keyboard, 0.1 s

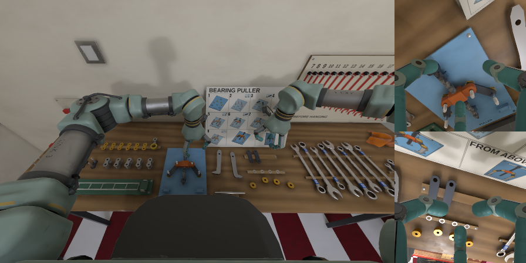R 316 468 378, -1 100 0, 97 0 -25, 35, tips 0 -26 133, 22 13 133, -22 13 133. L -13 491 366, 3 100 -1, 100 -3 -7, 76, tips 0 43 146, 37 -21 146, -45 -26 146. Base. Head 0 46. Camera 567, 0 73 69, 100 0 0

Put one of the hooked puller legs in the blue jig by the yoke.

R> d1 L> r1 x4 middle 2 2 0
